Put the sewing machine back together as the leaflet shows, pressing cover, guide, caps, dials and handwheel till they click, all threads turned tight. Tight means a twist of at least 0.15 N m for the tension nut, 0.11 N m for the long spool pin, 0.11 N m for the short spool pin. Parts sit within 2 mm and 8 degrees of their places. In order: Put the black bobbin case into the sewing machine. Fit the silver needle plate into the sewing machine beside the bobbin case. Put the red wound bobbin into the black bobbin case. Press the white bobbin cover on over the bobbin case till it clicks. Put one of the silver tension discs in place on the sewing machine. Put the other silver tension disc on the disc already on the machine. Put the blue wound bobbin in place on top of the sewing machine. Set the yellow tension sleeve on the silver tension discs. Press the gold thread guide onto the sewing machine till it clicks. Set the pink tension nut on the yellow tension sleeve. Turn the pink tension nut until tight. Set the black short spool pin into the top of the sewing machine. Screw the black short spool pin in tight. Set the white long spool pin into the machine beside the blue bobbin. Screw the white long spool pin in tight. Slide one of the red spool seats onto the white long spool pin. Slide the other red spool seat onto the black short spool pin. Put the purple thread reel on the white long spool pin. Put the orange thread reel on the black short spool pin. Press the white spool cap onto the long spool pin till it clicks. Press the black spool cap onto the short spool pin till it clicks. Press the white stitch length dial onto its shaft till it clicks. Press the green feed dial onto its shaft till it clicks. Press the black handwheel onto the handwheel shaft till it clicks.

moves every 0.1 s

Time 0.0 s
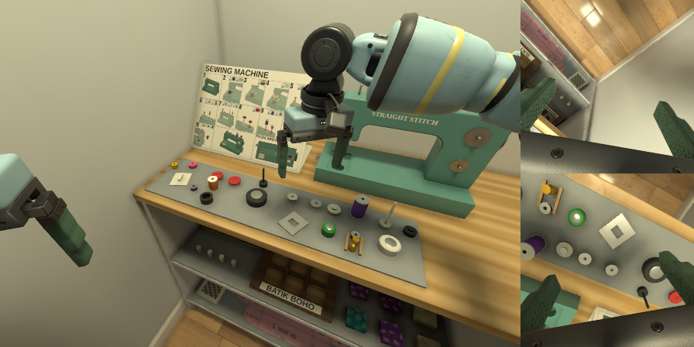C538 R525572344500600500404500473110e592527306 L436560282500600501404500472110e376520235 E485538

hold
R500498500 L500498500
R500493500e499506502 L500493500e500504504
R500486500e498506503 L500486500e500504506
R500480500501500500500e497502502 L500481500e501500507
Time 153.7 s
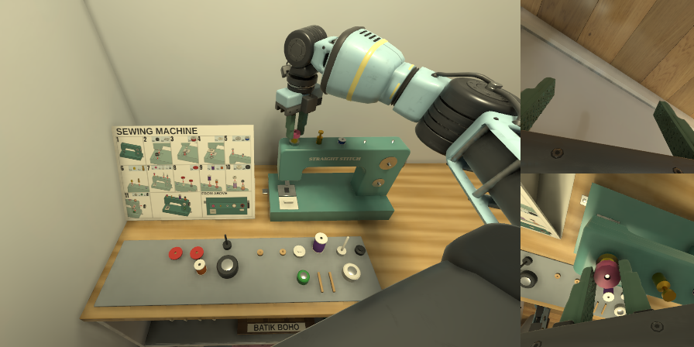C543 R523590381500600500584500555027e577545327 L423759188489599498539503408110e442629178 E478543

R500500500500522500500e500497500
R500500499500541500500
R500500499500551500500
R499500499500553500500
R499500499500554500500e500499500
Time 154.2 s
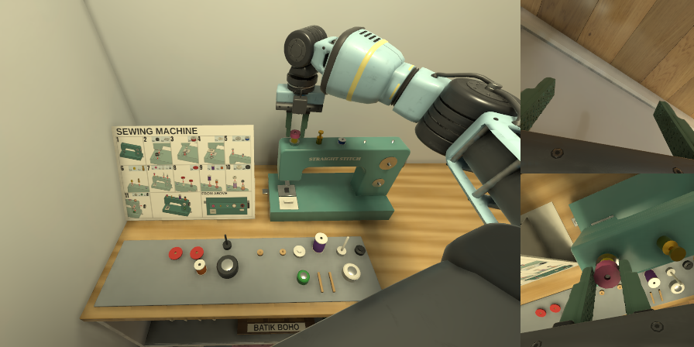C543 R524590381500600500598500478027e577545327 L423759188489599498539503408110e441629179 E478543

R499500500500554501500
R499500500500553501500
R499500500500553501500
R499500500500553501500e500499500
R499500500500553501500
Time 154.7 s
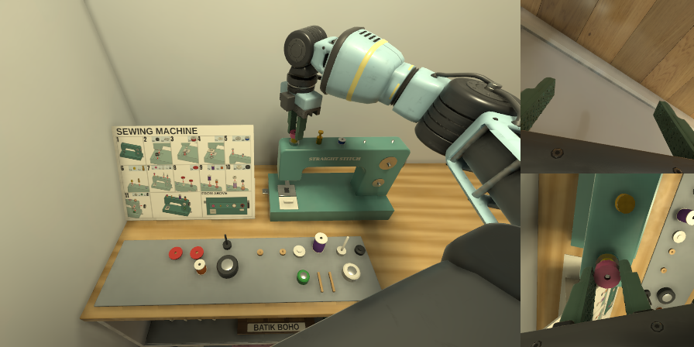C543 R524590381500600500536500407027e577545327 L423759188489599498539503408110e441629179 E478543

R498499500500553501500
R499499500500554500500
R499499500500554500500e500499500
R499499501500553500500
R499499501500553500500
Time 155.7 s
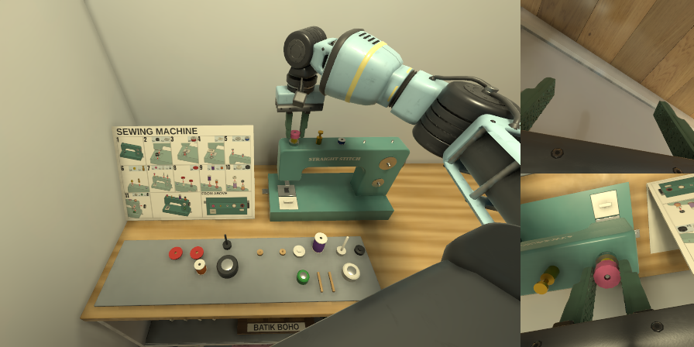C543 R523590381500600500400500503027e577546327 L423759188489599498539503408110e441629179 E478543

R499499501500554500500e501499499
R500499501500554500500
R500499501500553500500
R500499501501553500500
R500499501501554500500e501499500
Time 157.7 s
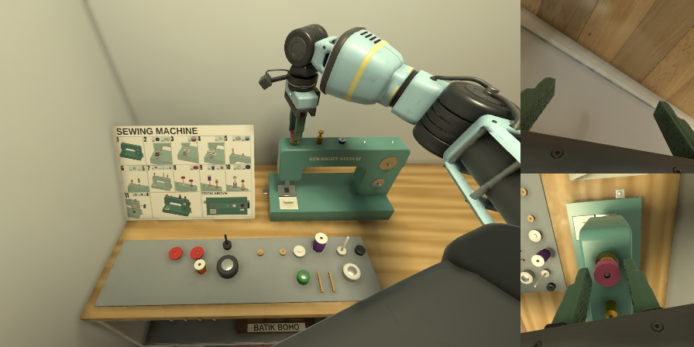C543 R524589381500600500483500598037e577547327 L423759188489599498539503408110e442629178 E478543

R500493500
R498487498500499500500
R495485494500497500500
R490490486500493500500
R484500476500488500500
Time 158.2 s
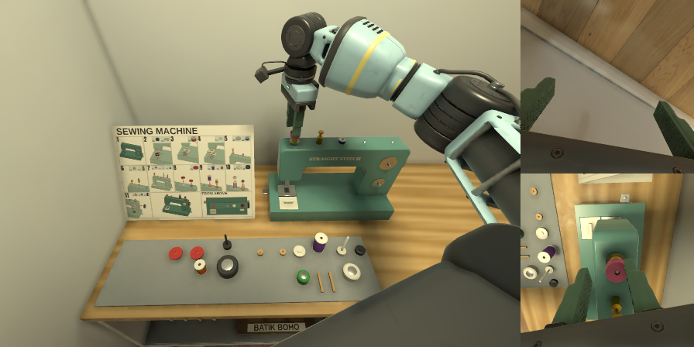C543 R521584377500600500476500597037e577545327 L423759188489599498539503408110e442629178 E478543

R480510471500485500500
R476517469500482500500e501507500
R473525470500480500500
R472531472500479500500
R471534474500478500500
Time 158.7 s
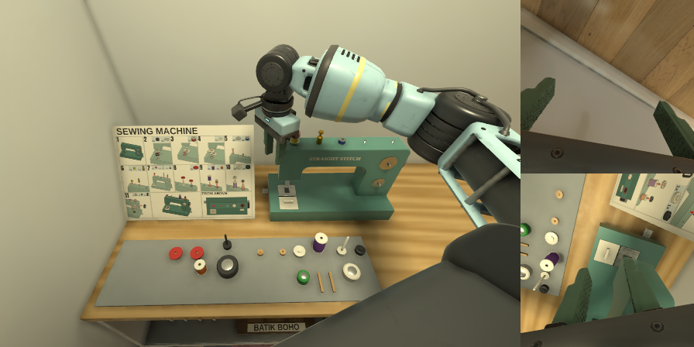C543 R507596361500600500443500582037e576550327 L423759188489599498539503408110e442629178 E478543

R470535475500477500500
R471537475499477500500
R471538475499478500500
R470537476500478500500e480515500
R470536476500477500500e478514499
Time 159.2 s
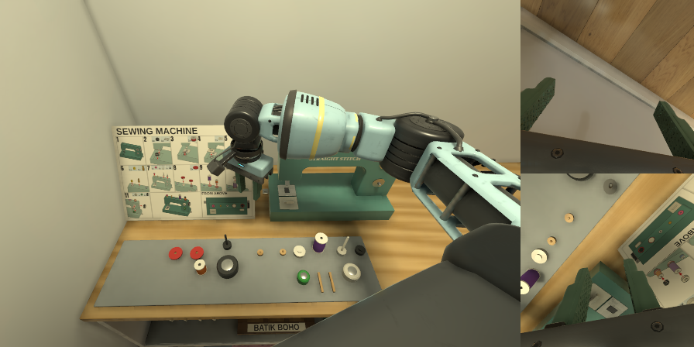C543 R491616347500600500414500552037e567559327 L423759188489599498539502408110e442629178 E478543

R471536476500478500500e477516498
R472535476500479501500e477517496
R475532479500483500500
R480525484500489500500
R486519488500494500500
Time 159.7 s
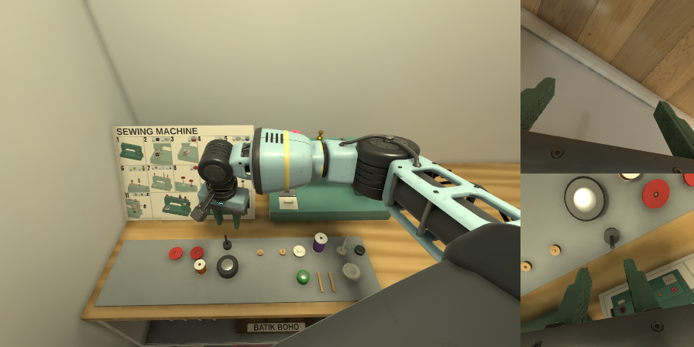C543 R478632337501600500403501523037e555568326 L423759188489599498539502408110e441629179 E478543

R491511492
R495505496
hold
hold
R500500500
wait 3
R500501500
hold
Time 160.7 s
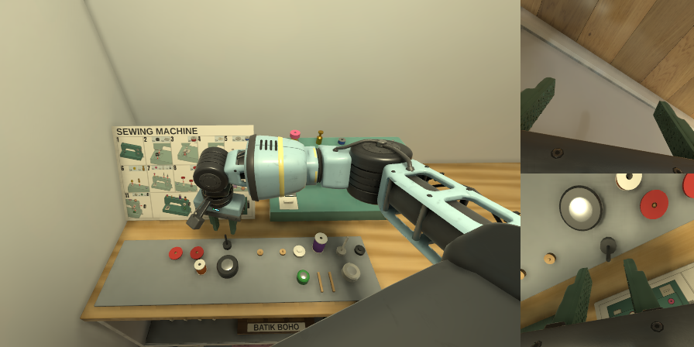C543 R476635335500600500403500523037e552570325 L423759188489599498539503408110e441629179 E478543

hold
hold
R499502500500496500500
R499505500500491500500
R499510499500488500500
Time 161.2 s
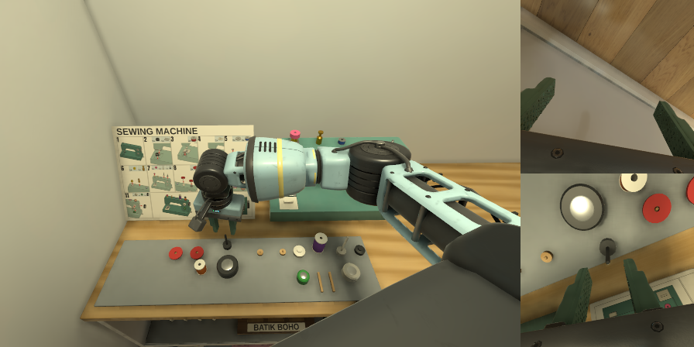C543 R476636335500600500401500514037e552570325 L423759188489599498539503408110e441629179 E478543

R499515499500487501500
R499521500500491500500
R499524501
R500527500500499500500e496510497
R500527500
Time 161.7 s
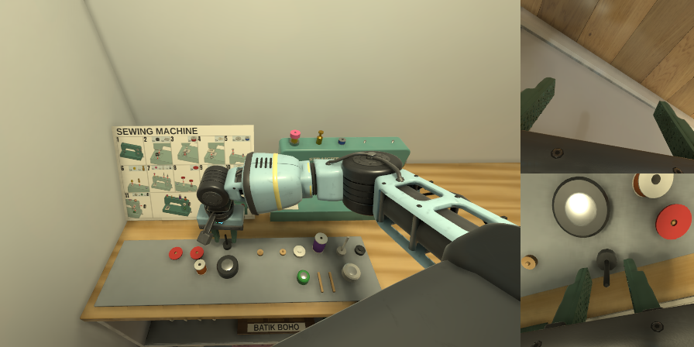C543 R476648335500600500400500503037e550575323 L423759188489599498539503408110e442629179 E478543

R500523500
R500518500
R500512500
R500506500
hold
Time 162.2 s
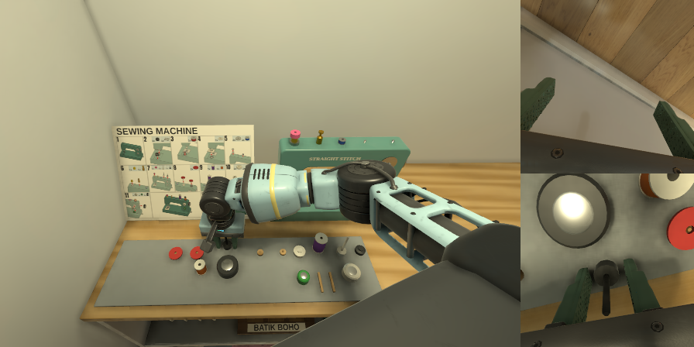C543 R476655335500600500400500503037e549579321 L423759188489599498539503408110e442629178 E478543

R500501500
hold
R500500500500500500478
hold
hold
hold
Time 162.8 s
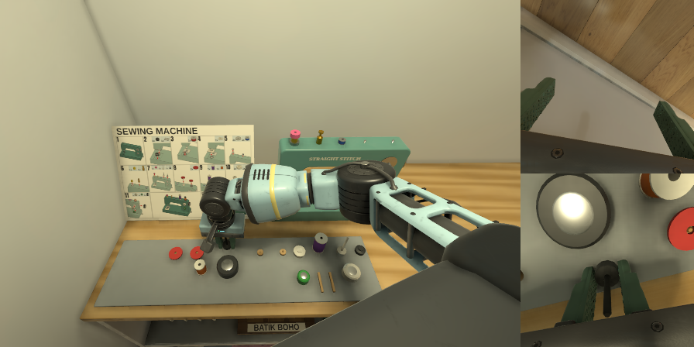C543 R476655335500600500400500503024e549579321 L423759188489599498539503408110e442629178 E478543

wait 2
R500497500
R501492500
R507485503
R517480506
R531474511
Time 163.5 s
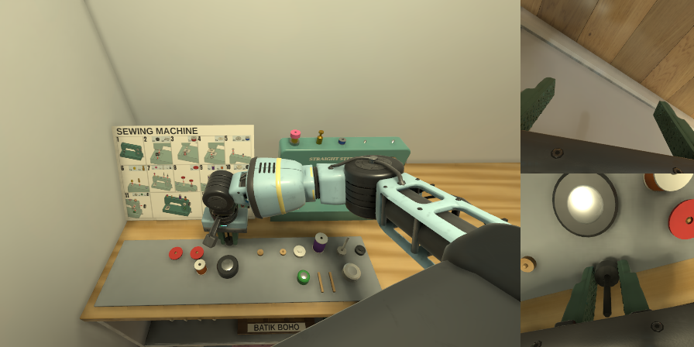C543 R479650336500600500400500503024e553576323 L423759188489599498539503408110e442629178 E478543

R543470515e544480508
R551468517499499500500e550477506
R554467518e551477501
R555466519e550479497
R554466519500499500500e548479493
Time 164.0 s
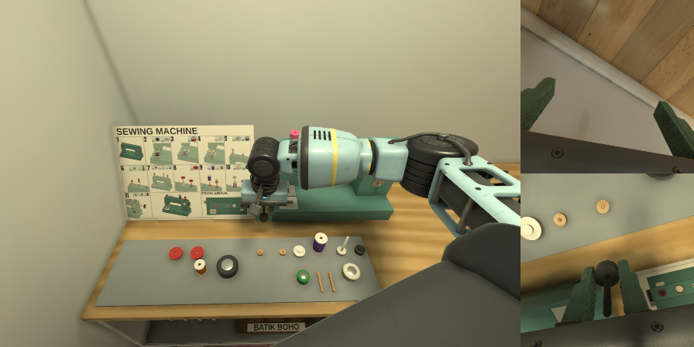C543 R505632346499600500400499502024e579565325 L423759188489599498539503408110e441629179 E478543

R554467518e545480491
R554466519e543480488
R554467519500499499500e539482486
R554466519e536483484
R555466519e533484483
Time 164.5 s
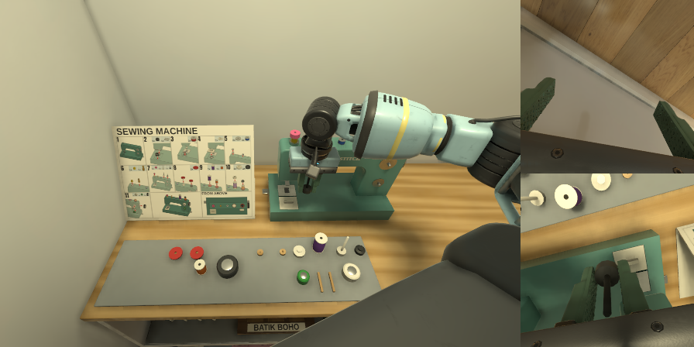C543 R534614356500600500400500500024e602555318 L423759188489599498539503408110e441629179 E478543

R554467519e529485483
R554466520500499500500
R554466520
R554468520
R553468522500499499500
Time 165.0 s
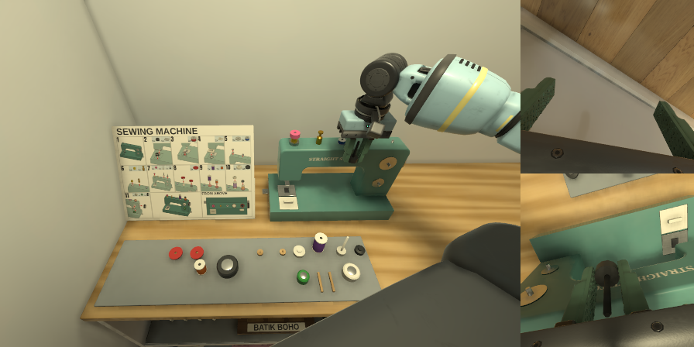C543 R563596367499600500400499499024e615549310 L423759188489599498539503408110e441629179 E478543

R553470526
R551471528500499500500
R546477527e496490503
R539483524e493489506
R527493517
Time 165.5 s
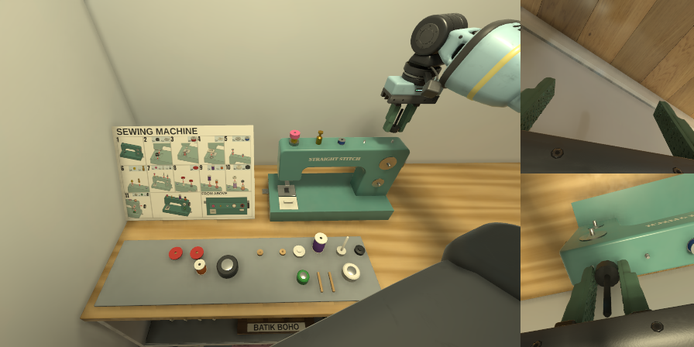C543 R589583380499600499400499498024e615544309 L423759188489599498539503408110e441629179 E478543

R516501510
R507505506
R502507502
R500505500
R500502500
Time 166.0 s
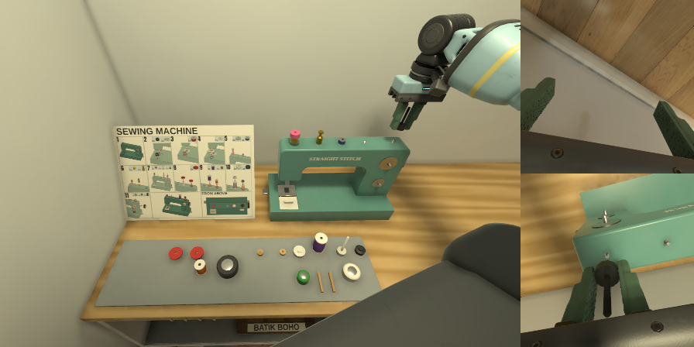C543 R594584383500600500400500498024e614544310 L423759188489599498539503408110e442629179 E478543

hold
hold
R499504500
R499508500
R500514500
R500517500
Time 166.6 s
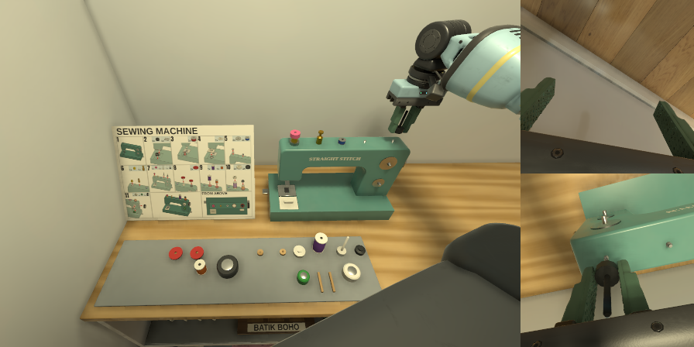C543 R594588383500600500400500498024e615545310 L423759188489599498539503408110e442629179 E478543

R500516500
R500514500
R500510500
R500508500
R500505500
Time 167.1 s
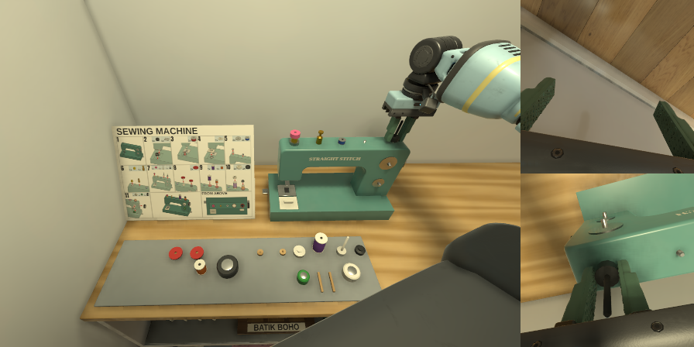C543 R594594383499600500400499498024e615547310 L423759188489599498539503408110e442629179 E478543

R500506500
hold
R499502500500503500500
R499502500500520500500
R499502500500538500500
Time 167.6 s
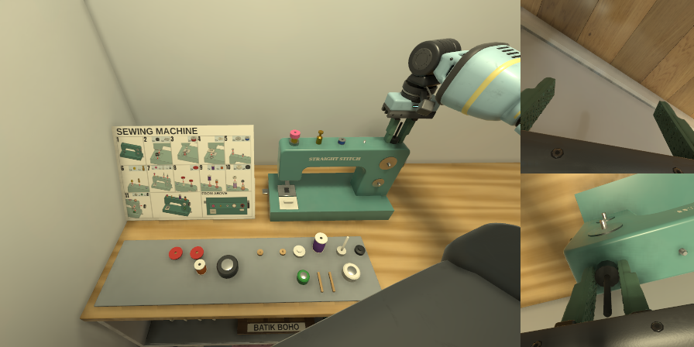C543 R594595383500600500400500510024e615548309 L423759188489599498539503408110e441629179 E478543

R499502500500547500500
R499502500500549500500e500498501
R499502500500550500500
R499502500500550500500
R499502500500550501500
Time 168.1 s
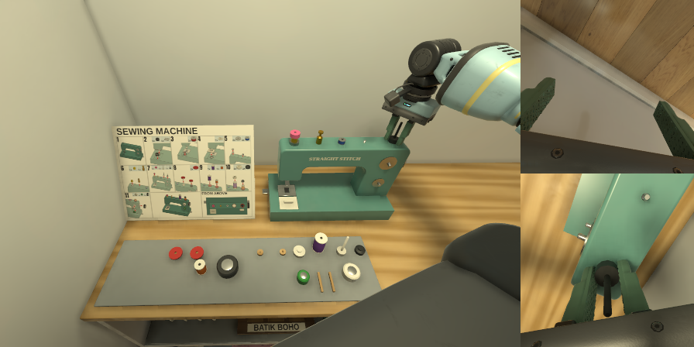C543 R594595383500600500445500583024e616548309 L423759188489599498539503408110e441629179 E478543

R499502500500550501500
R499502500499550501500
R499502500500550501500e500498501
R499502500500550500500
R499502500499549500500
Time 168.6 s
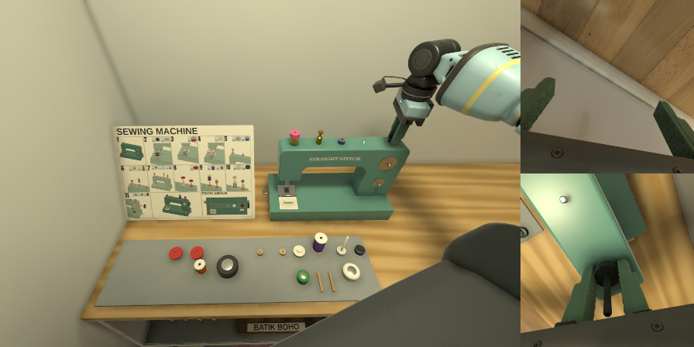C543 R594595383500600500532500595024e616548309 L423759188489599498539503408110e441629179 E478543

R499502501500550501500
R499502501500547501500
R499502501500530501500
hold
hold
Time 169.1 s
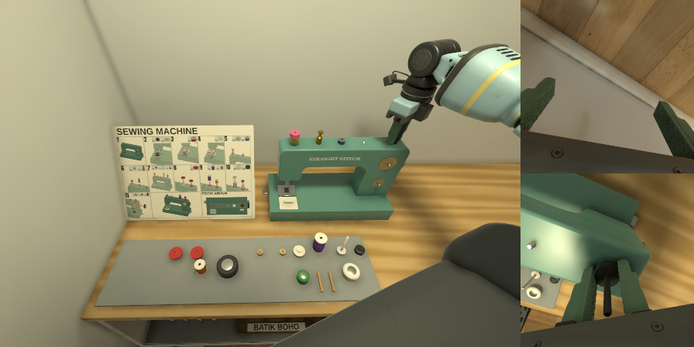C543 R594595383500600501581499558024e616549309 L423759188489599498539503408110e441629179 E478543

hold
R499502501499500500510
hold
hold
hold
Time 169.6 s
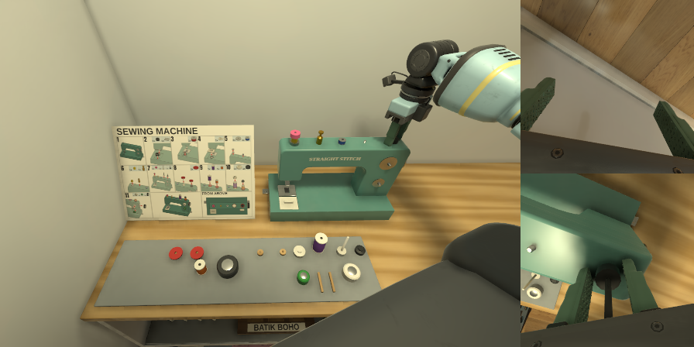C543 R593596383500600500581500558034e615549310 L423759188489599498539503408110e441629179 E478543

R500499499501488500500
R500500500501466500500e502497499
R500500500500450500500
R500499500500445500500
R500500500500445500500
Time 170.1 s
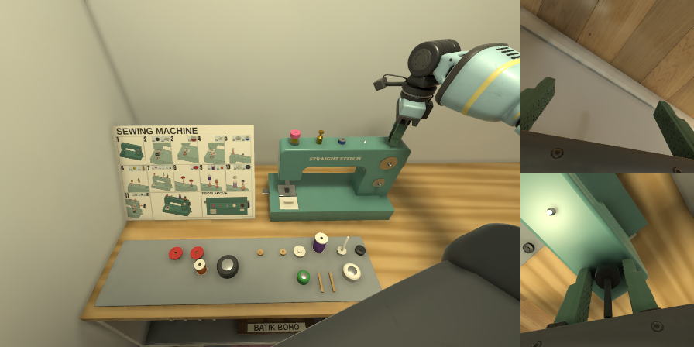C543 R593595383500600500531500595034e616548309 L423759188489599498539503408110e442629178 E478543

R501501500500444500500
R500500500500444500500e500497500
R500499500500444500500
R500499500500444499500
R500501500500444499500
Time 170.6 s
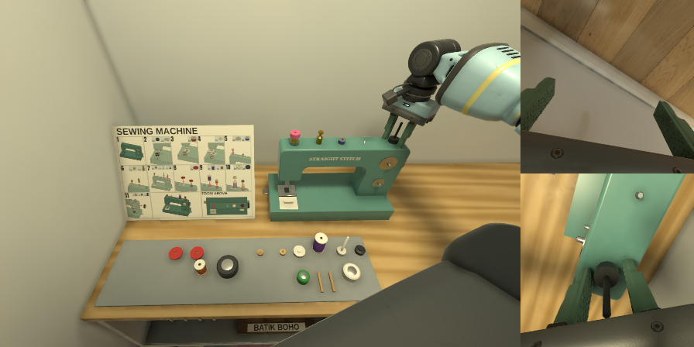C543 R594595383500600500435500576034e616548309 L423759188489599498539503408110e441629179 E478543

R500501500500444500500
R500500500500445500500e500498500
R500500500500445500500
R500500500500444500500
R500501500500444500500
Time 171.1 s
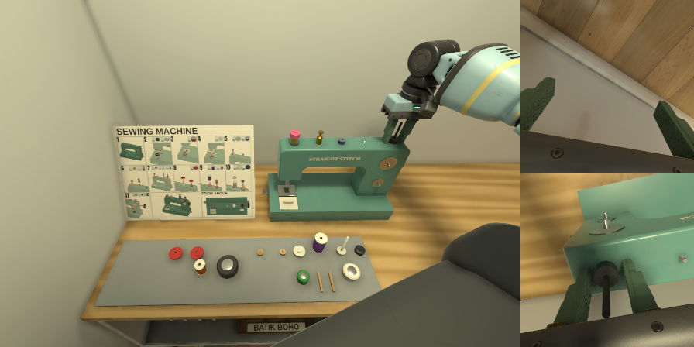C543 R594596383500600500401500483034e615548309 L423759188489599498539503408110e441629179 E478543

R500500500500444500500e500498500
R500500500501444500500
R500500500501444500500
R500500500500445499500
R500500500500444499500
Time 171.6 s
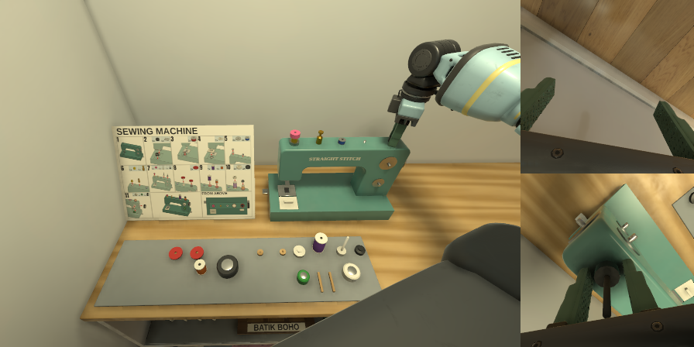C543 R594596383500600500463500407034e615548309 L423759188489599498539503408110e441629179 E478543

R500500500500444500500e500497500
R500500500500444500500
R500500500501445500500
R500500500501444500500
R500500500500444500500
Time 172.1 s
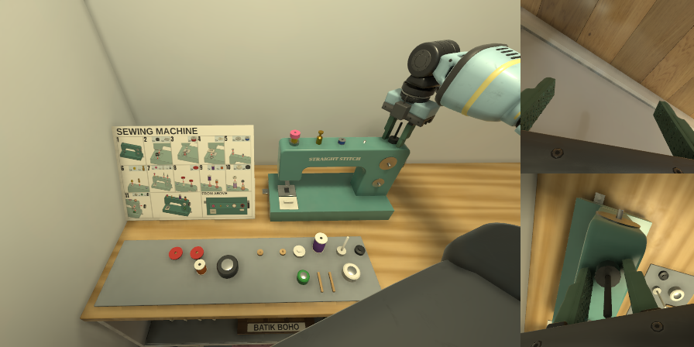C543 R593596383500600500561500421034e616548309 L423759188489599498539503408110e441629179 E478543

R500500500500444499500e500498500
R500500500500444499500
R500500500500444500500
R500500500500457500500
R500500500500479500500
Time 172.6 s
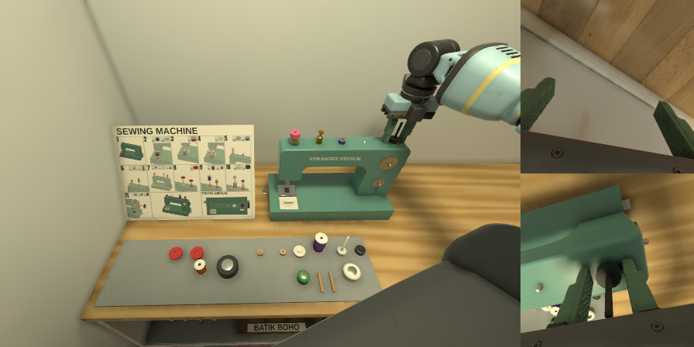C543 R594595383500600500600500505034e615547309 L423759188489599498539503408110e442629178 E478543

hold
hold
R500500500500500500482
hold
hold
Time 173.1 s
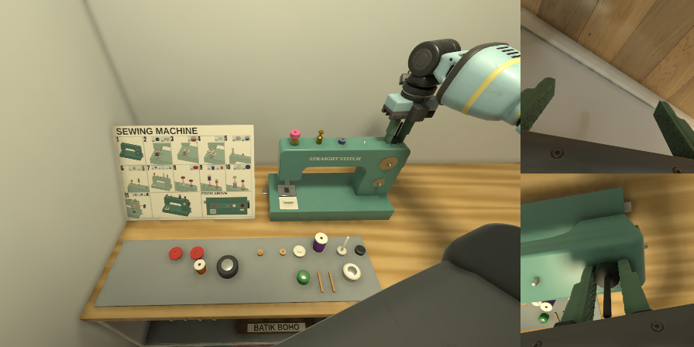C543 R594595383500600500600500510025e615547309 L423759188489599498539503408110e442629178 E478543

hold
R499500500500512501500
R499500500500534501500
R499500500500550500500e500497499
R499500500500556500500
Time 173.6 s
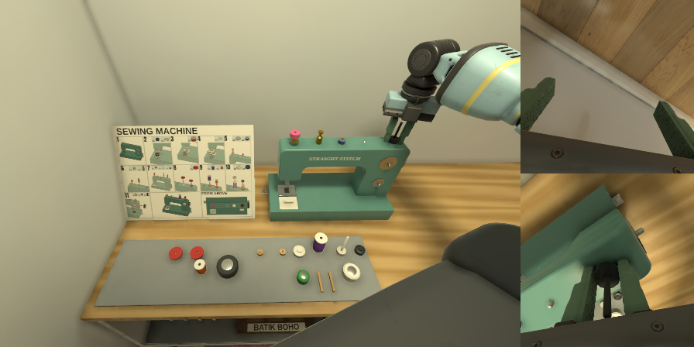C543 R594596383500600500591500458025e615548309 L422759188489599498539503408110e441629179 E478543

R499500500500556501500
R499500500500556501500
R499500500500556500500
R499500500500556500500e500498501
R499500500500555501500
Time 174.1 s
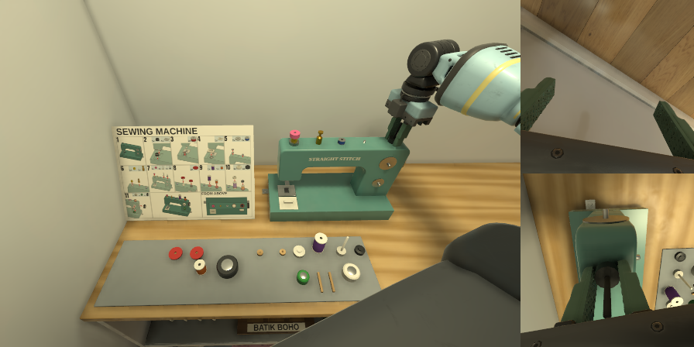C543 R594595383501600500511500401025e615547309 L423759188489599498539503408110e441629179 E478543

R499500500500555501500
R499500501500556501500
R499500501500556500500
R499500501500556500500e499498501
R499500501500556501500
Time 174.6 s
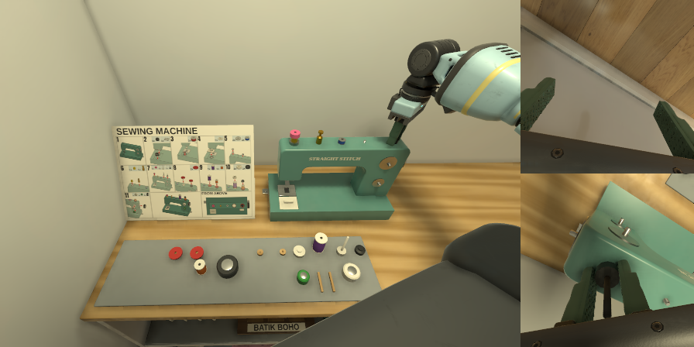C543 R594595383500600500421500439025e615547309 L423759188489599498539503408110e441629178 E478543

R499500501500556501500
R499500501500556500500
R499500501500556500500
R499500501500556501500e501498498
R499500501501556501500
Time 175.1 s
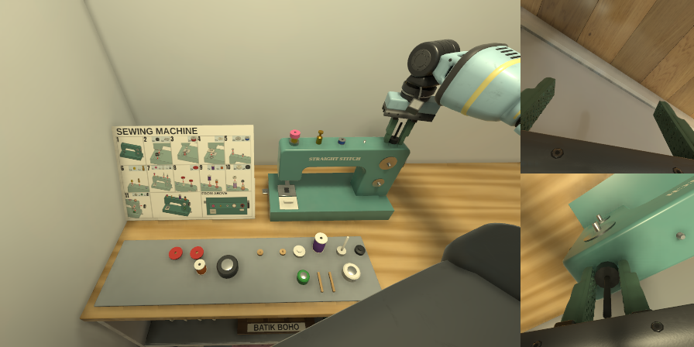C543 R594596383500600500407500537025e615548309 L423759188489599498539503408110e441629179 E478543

R499500501500556500500
R499500501500556501500
R499500501501556501500
R499500501500556500500e500498499
R499500501500555500500
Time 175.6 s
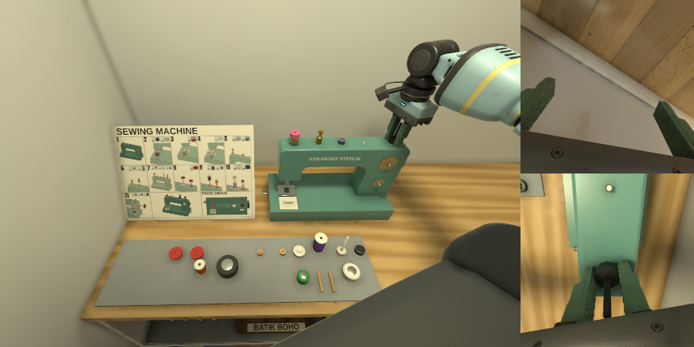C543 R594596383500600500484500599025e615548310 L422759188489599498539503408110e441629179 E478543

R499500501501555501500
R499500500500556501500
R499500500500556500500
R499500500500556500500
R499500500500543500500e500499500
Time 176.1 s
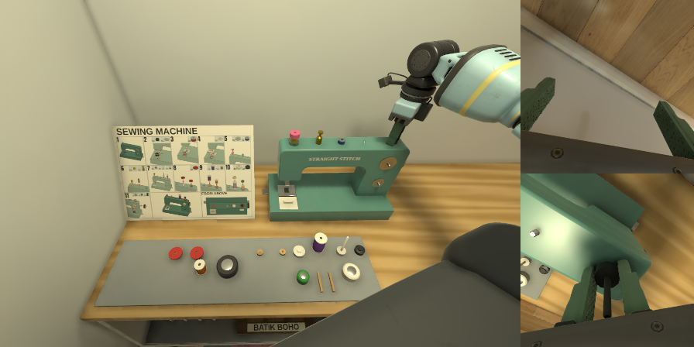C543 R594596383500600500575500566025e615549309 L423759188489599498539503408110e441629179 E478543

R499500500500522500500
hold
hold
R499499500500499500510
hold
